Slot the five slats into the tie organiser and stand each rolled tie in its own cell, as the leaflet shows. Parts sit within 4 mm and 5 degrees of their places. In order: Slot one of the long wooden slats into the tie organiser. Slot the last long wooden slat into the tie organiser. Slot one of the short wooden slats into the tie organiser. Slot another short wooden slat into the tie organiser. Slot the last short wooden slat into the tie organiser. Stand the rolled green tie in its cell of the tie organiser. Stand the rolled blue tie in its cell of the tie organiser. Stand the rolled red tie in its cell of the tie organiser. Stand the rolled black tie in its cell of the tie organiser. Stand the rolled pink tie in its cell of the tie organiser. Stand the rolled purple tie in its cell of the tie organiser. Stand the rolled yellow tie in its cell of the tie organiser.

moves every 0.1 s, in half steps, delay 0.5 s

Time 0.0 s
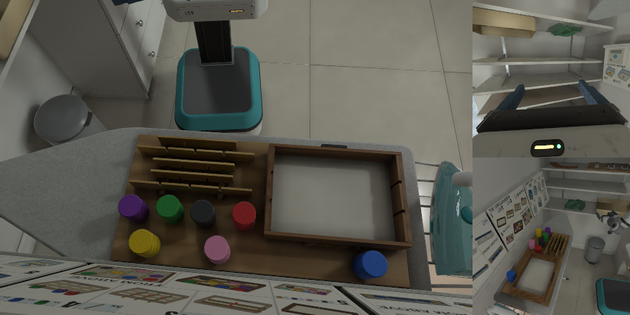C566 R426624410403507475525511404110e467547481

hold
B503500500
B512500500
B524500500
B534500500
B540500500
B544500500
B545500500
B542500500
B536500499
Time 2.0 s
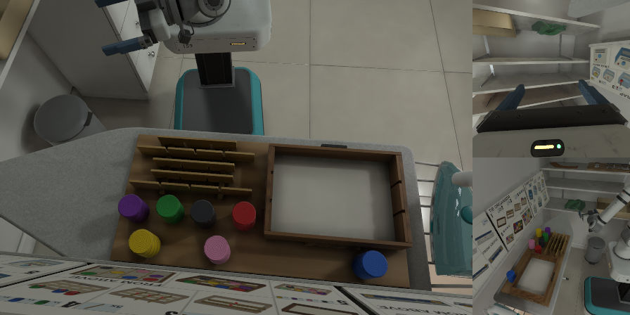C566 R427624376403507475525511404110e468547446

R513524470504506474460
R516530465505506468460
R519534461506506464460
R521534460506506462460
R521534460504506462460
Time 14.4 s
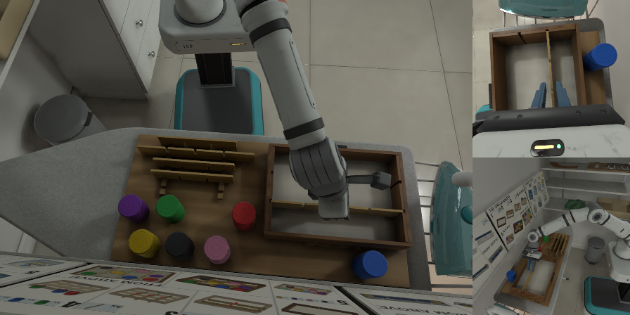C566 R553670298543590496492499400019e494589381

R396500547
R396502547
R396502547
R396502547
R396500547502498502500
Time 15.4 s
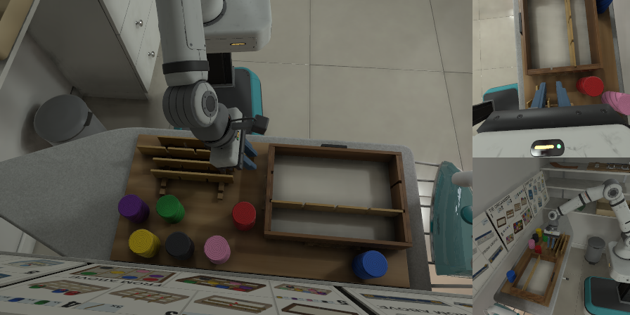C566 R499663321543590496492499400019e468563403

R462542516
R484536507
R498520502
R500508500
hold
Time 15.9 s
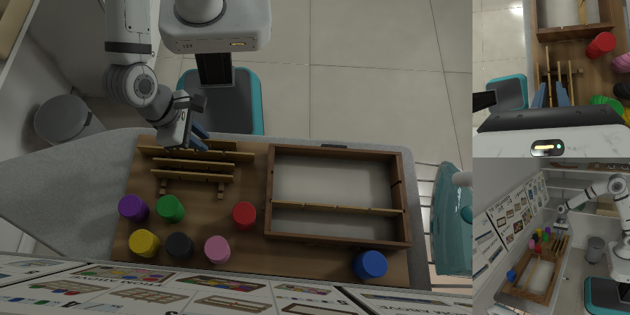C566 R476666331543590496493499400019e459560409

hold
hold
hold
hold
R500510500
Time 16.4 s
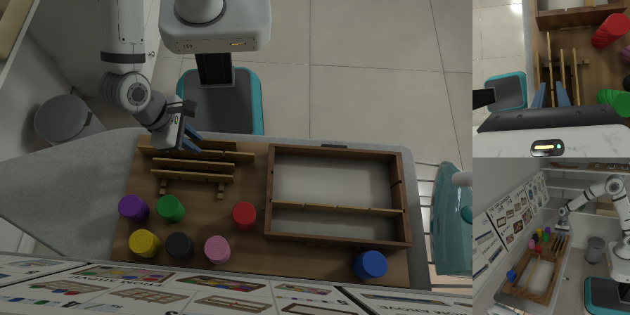C566 R472672332542591497493500400019e457561406

R500524500
R502542500
R500552500
R500546500
R500532500
R500518502
hold
R500500500
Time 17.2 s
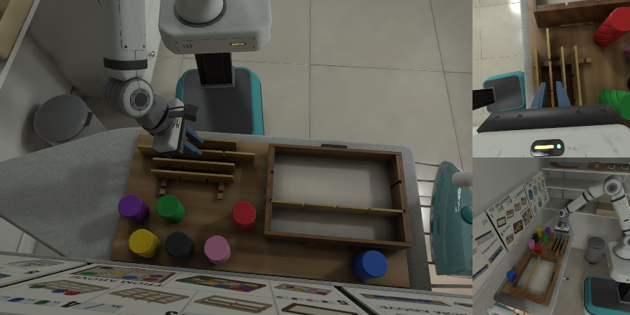C566 R473678332542591497493500400019e456564402

R500498500500500500480
hold
hold
hold
hold
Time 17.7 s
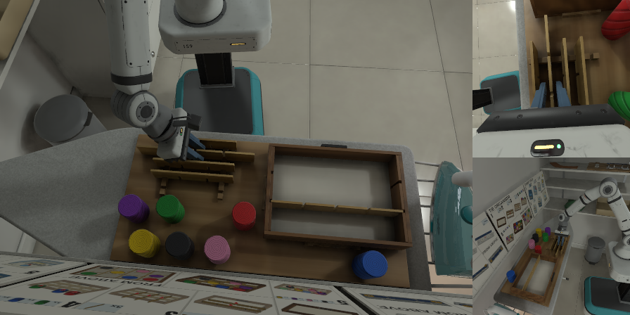C566 R473685332542591497493500400019e456566399

hold
hold
hold
R500486500
R500468500
R500444500
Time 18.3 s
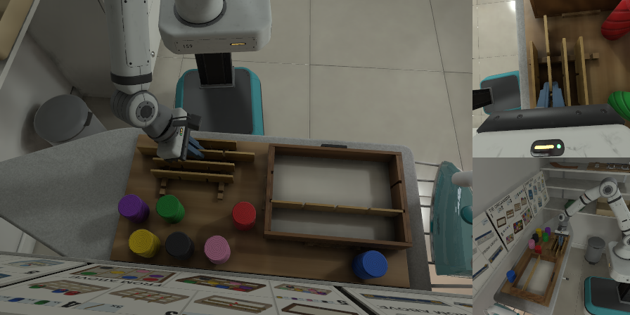C566 R473685332542591497493500400004e456566399

R504426499
R524416495
R547420490
R575446483
R595476477
R604494475
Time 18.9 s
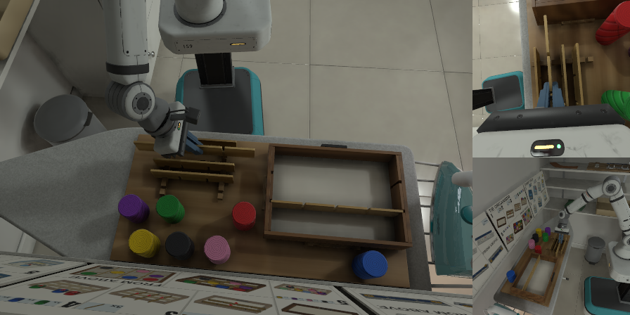C566 R473676332542591496493499400004e457563403

R605500476
R605500476
R605500476
R605500476
R605498476
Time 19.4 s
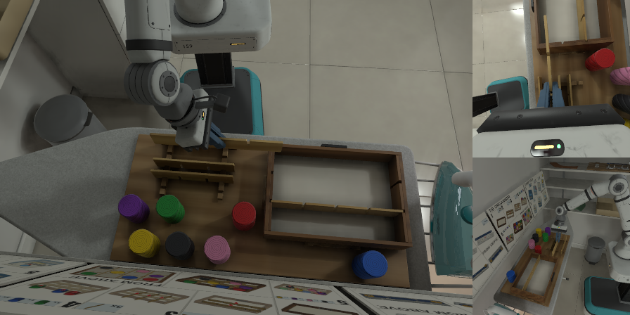C566 R493662328542591497493500400004e466560408

R605500476
R605500476
R605500478
R603500477
R592508479
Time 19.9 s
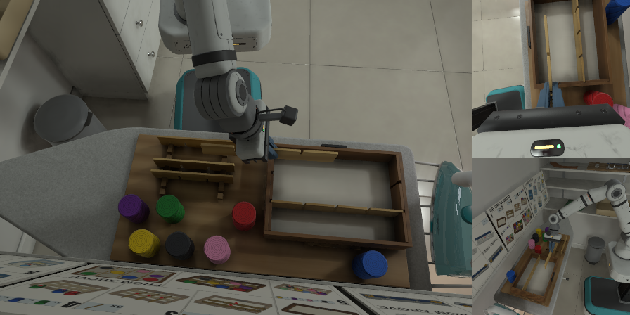C566 R518662322542591497493500400004e475563403

R575520483
R545526489
R519526496
R504518499
hold
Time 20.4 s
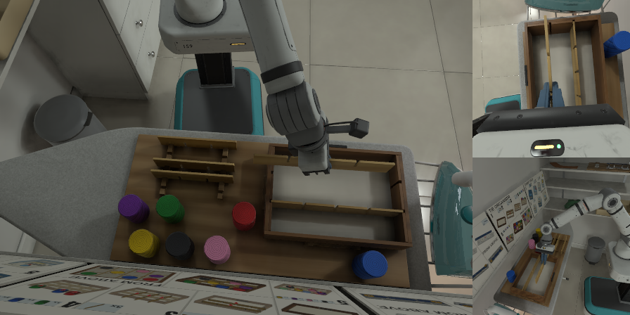C566 R546662316542591497493500400004e488571397

R500500500
hold
hold
hold
hold
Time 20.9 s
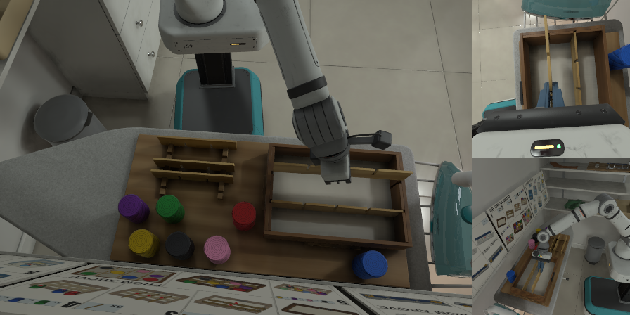C566 R555668314543590497493500400004e494576393

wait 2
R500506500500502498500
R498512500
R498516500500502500500
R498514500
R500512502
R500510502
R500506500
hold
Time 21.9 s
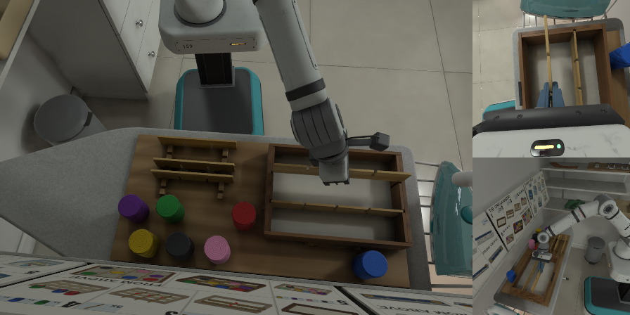C566 R554670314543590496492500400004e494577392

hold
hold
hold
R500510502
R500522502
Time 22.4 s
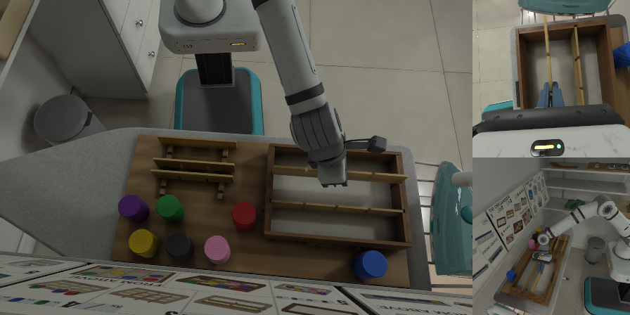C566 R554673314543590496492500400004e494578391

R500536500
R500542500
R500538500
R500528500
R500514502
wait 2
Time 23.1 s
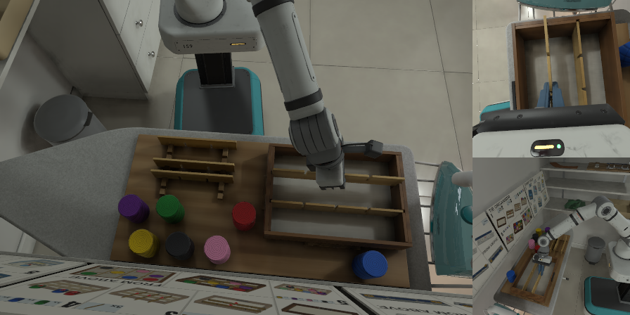C566 R554678314543590496492500400004e495579390

R500502500500500500515
hold
hold
hold
hold
hold
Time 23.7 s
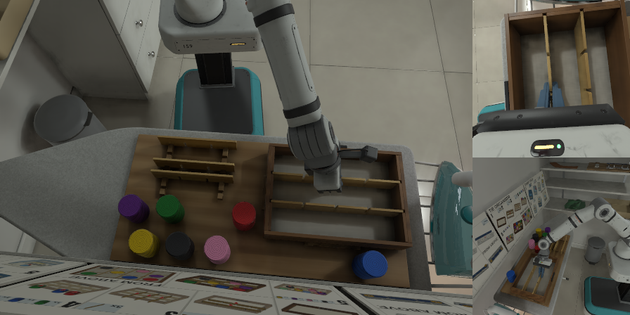C566 R554683314543590496492500400004e496582388

R500484500
R500466500
R500438502
R495420503
R471418510
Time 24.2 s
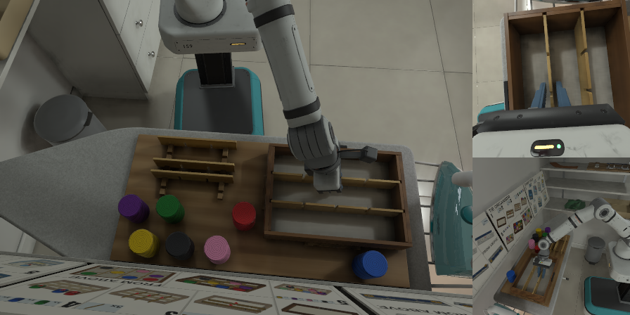C566 R554683314543590496492500400019e496582388

R441430518
R413460526
R399486531
R392500534
R390502536
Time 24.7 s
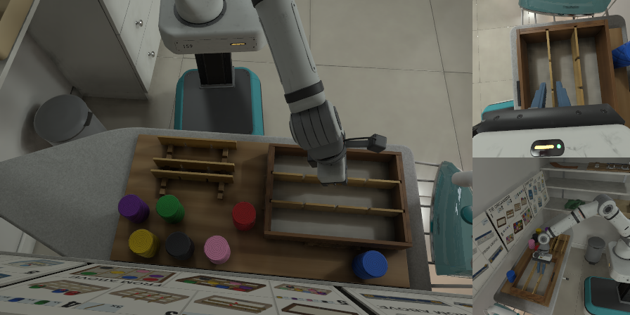C566 R552668315543590496492500400019e492575394

R390502536
R392502534
R392502534502498502500
R390502536
R390502536
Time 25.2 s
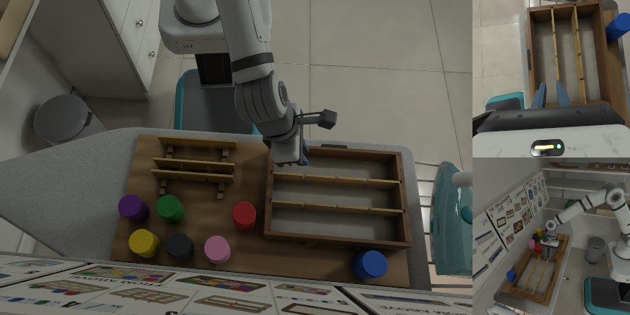C566 R529663322543590496491499400019e482566401

R390502534
R390500534
R392504534
R406520529
R428536521
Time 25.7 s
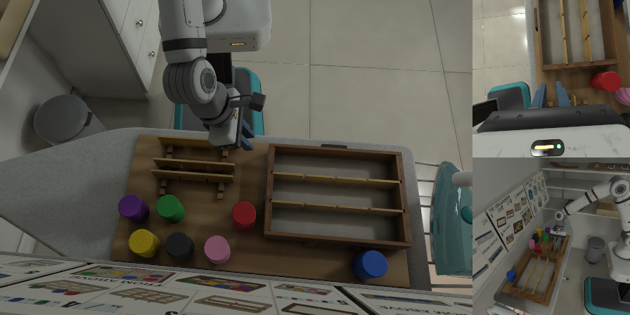C566 R500663331543590496492500400019e469559409

R459542512
R485536505
R498522502
hold
hold
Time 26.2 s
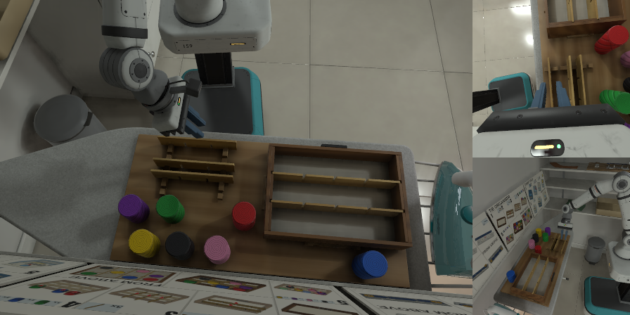C566 R472667339543590496492500400019e457557414

hold
hold
hold
hold
R500512500
R500526500
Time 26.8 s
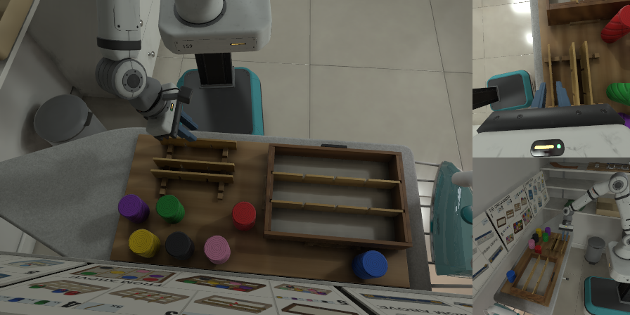C566 R470672340542591497492500400019e456558411

R500542500
R500550500
R500546500
R500534500
R500516502
R500506502
hold
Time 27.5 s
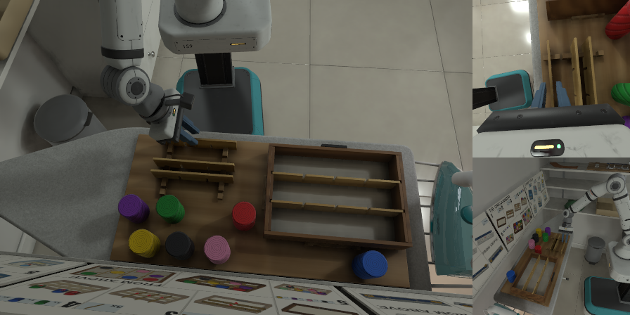C566 R470679340542591497492500400019e456560408

R500500500500500500480
hold
hold
hold
hold
hold
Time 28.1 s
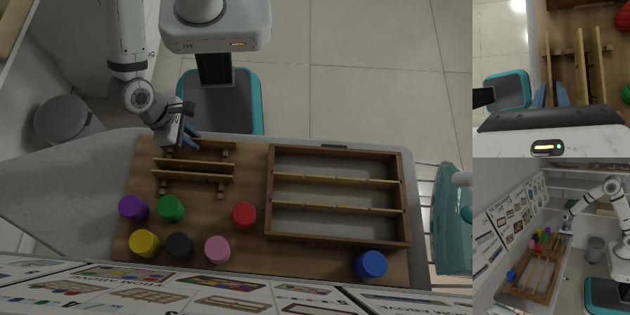C566 R469685340542591497492500400019e455563404

hold
hold
R500484500
R500464500
R500438500
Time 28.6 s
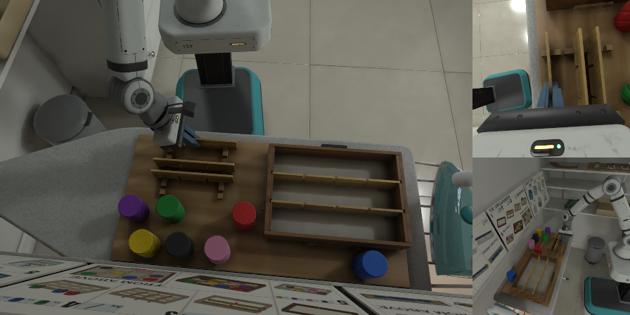C566 R470685340542591497492500400004e455563403

R506418499500502500500
R529414490500512500500
R554426479500524500500
R576456471500532500500
R585482467500538498500
R589496468500540498500
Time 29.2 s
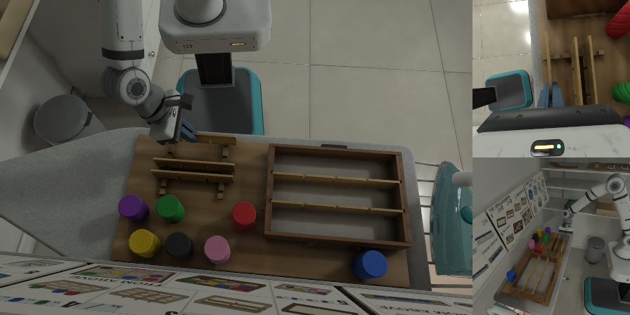C566 R470676340542591496492500400004e456560408

R587498468500540500500
R589500468498540500500
R587500468498540500500
R587500468498540500500
R587500468500540500500
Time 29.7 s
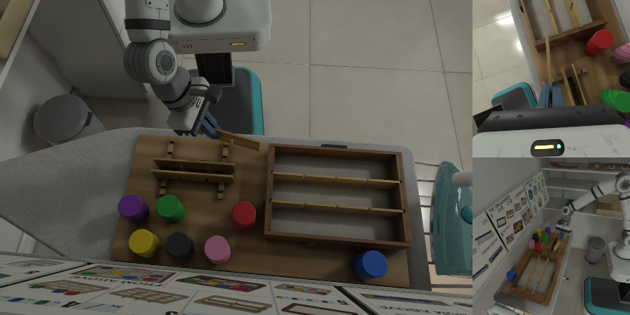C566 R487663333540591486467500406004e463555417

R587500468500540498500
R587500468498540498500
R586498469498540500500
R586498469500540500500
R584498469498540500500
